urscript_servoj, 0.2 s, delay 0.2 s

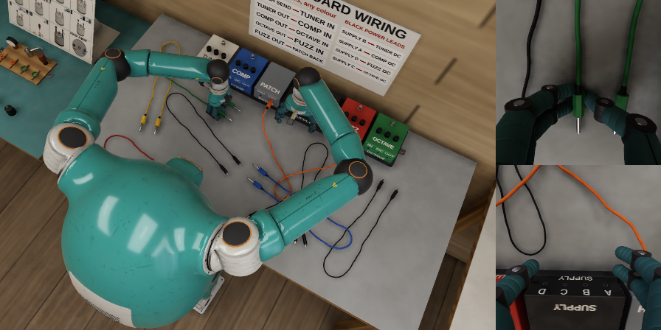R joints 90 52 -70 87 89 -89 -41, 530 -170 933, 0 0 -100, -8 100 0, 87, tips 0 -55 146, 12 50 147, -12 48 147. L joints 80 40 -69 90 -104 86 55, 492 92 837, 1 0 -100, 98 -18 1, 11, tips 0 15 146, 12 -12 147, -12 -13 146. Torso joints 467. Base. Camera -142 -321 2087, 37 17 -91, 49 -87 4
servoj([1.5674, 0.9141, -1.2233, 1.5155, 1.5571, -1.5504, -0.7215]) # right
rq_move(79) # right
set_thumb([0.000, -0.055, 0.146]) # right
set_index([0.012, 0.050, 0.147]) # right
set_middle([-0.012, 0.048, 0.147]) # right
servoj([1.3899, 0.7026, -1.1960, 1.5676, -1.8211, 1.5050, 0.9540]) # left
rq_move(233) # left
set_thumb([0.000, 0.015, 0.146]) # left
set_index([0.012, -0.012, 0.147]) # left
set_middle([-0.012, -0.013, 0.146]) # left
set_torso([0.467])
set_base([0.000, 0.000, 0.0000])

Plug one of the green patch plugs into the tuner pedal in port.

servoj([1.5687, 0.9159, -1.2225, 1.5180, 1.5574, -1.5510, -0.7203]) # right
rq_move(141) # right
set_thumb([0.000, -0.042, 0.141]) # right
set_index([0.012, 0.030, 0.131]) # right
set_middle([-0.012, 0.028, 0.131]) # right
servoj([1.4067, 0.7121, -1.1857, 1.5812, -1.7976, 1.5307, 0.9596]) # left
rq_move(255) # left
set_thumb([0.000, -0.006, 0.135]) # left
set_index([0.012, 0.002, 0.140]) # left
set_middle([-0.012, 0.001, 0.140]) # left
set_base([0.000, 0.000, 0.0001])
